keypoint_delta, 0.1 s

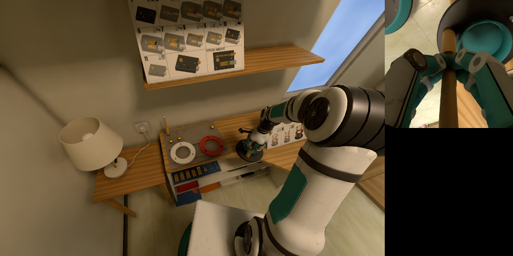R 352 680 448, 0 100 0, 92 0 38, 7, tips 0 -11 146, 11 -3 147, 7 9 146, -6 10 147, -11 -4 146. Camera 817, 0 75 66, 100 0 0

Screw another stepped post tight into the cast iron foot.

R499499498472500516530499489t500530477i460513462m477468462r522465463l538512463
